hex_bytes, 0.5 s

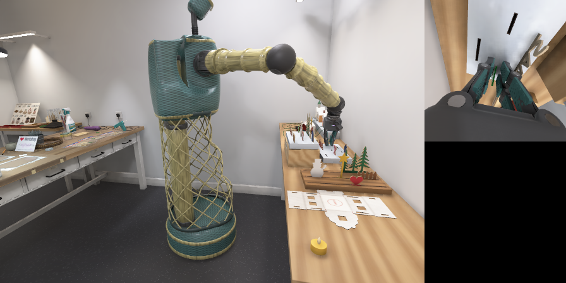R 658 375 1243, 7 96 27, -97 0 25, 16. Base. Camera 434, -1 27 96, 100 5 0

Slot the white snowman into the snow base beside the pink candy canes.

A3C80453E866903582DB6800800800
